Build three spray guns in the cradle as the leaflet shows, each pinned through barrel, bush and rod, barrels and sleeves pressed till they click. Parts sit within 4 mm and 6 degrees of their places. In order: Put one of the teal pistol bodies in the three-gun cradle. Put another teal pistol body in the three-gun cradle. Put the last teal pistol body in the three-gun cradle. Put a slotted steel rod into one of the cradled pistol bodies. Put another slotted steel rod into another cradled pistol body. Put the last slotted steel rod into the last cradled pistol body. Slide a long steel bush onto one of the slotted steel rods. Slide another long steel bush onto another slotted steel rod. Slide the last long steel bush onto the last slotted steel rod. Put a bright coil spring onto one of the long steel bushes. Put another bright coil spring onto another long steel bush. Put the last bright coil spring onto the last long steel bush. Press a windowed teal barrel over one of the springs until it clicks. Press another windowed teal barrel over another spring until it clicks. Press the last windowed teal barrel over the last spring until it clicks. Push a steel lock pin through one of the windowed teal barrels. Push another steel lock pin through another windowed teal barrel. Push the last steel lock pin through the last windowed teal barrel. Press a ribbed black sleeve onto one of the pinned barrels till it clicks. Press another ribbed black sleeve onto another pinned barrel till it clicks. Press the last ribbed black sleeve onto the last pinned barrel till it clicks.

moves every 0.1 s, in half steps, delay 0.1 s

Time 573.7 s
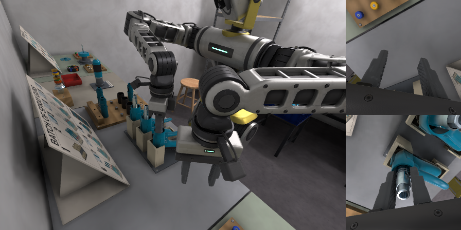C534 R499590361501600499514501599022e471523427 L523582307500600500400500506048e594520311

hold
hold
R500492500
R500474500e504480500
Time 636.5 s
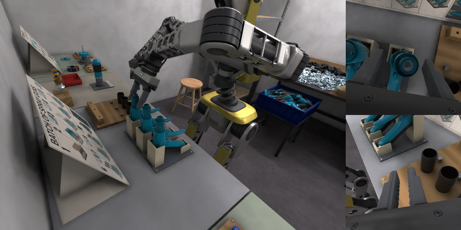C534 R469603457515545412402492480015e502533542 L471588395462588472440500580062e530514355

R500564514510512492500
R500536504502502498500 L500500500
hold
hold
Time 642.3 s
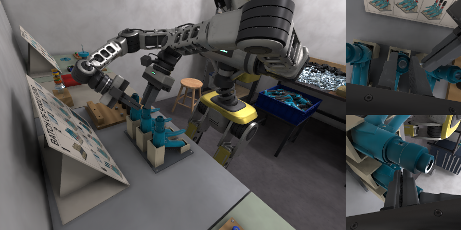C534 R478588388579561508549429550002e457541451 L484579377462588472440500580019e545507337

hold
hold
R504504498498508498500
R510506496496516496500
R512504496496518498500
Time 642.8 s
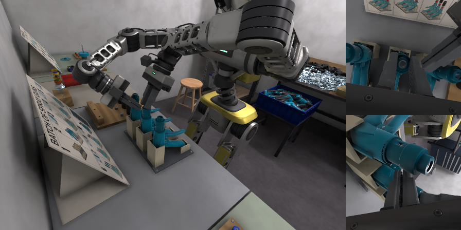C534 R478588388579560506550429549002e457541452 L484579377462588472440500580019e545507337

R510502494498516500500
R510502490500514500500
R512500490500510498500
R508500494500506500500
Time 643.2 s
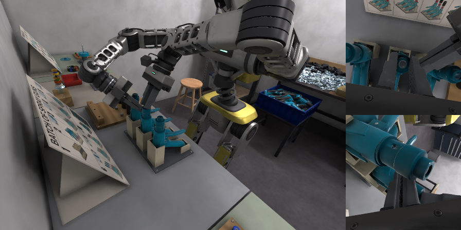C534 R481589386580560495556430544002e456542457 L484579377462588472440500580019e545507337

R502500498500502500500
hold
hold
R502500496
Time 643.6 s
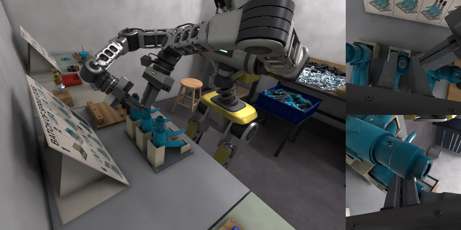C534 R482589385580559493556429543002e456542458 L484579377462588472440500580019e545507337

R504500494
R504500492
R504502494
R504502496
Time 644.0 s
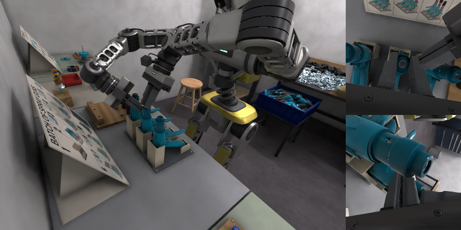C534 R482589384580559493556429543002e456542457 L484579377462588472440500580019e545507337

R502500498
hold
hold
R500500500500500500510
hold
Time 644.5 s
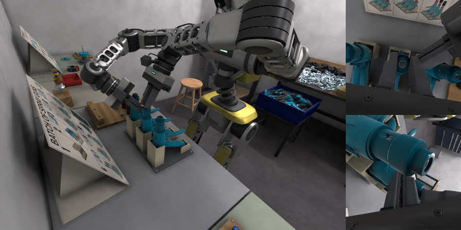C534 R483589384580559493556429543002e456543457 L484579377462588472440500580019e545507337

hold
hold
R492494502
R480484502
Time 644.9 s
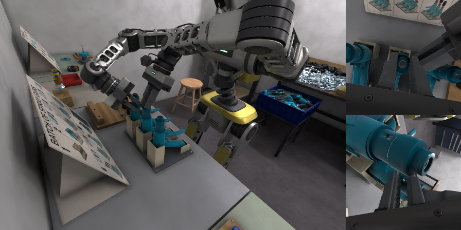C534 R483589384580559493556429543012e456543457 L484579377462588472440500580019e545507337

R468460508
R460428518
R456412536506506496500 L500500500500500500540
R456416558514520486500 L500500500500500500540
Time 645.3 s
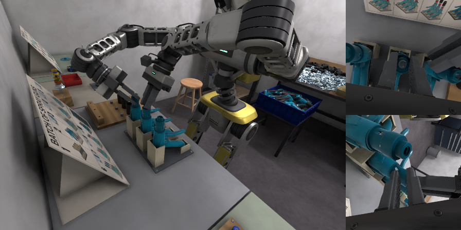C534 R477580386580559493556429543012e455539458 L484579377462588472440500580019e545507337

R467446578528538470500 L500500500500500500540
R481496594542558454500e501512626 L500500500500500500513
R491534602552572444500e513524644 L500508500
R493546604554574442500 L500524502
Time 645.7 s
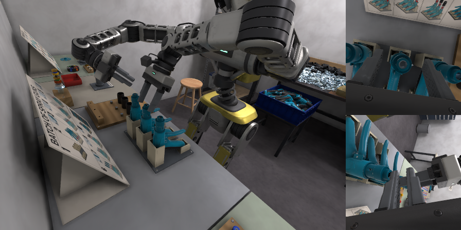C534 R469569402587545479547413511012e454536477 L484579377462588472440500580062e545507337

R491548604554574444500 L502538502498498500500
R487548602554574444500 L502542500
R483550602554574442500 L502530500
R481554604554574442500 L500514500
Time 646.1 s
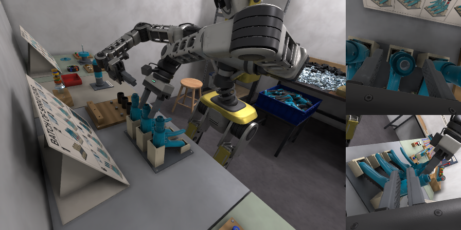C534 R466581428576521439489412455012e464541509 L484587378463588471440500580062e542511338

R481556606554574444503
R481558608554574444500
R481560608554574444500 L502498500500500500467
R479562610554572444500e586472555
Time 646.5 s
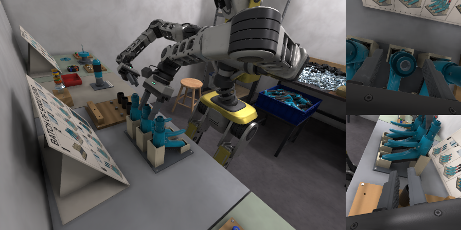C534 R462593451542526413428452451015e483537532 L484588378463588471440500580062e542512338

R483568604550566448500 L500500500
R487578588542558456500
R490576560530540470500 L500500500500500500497
R496558528514518486500
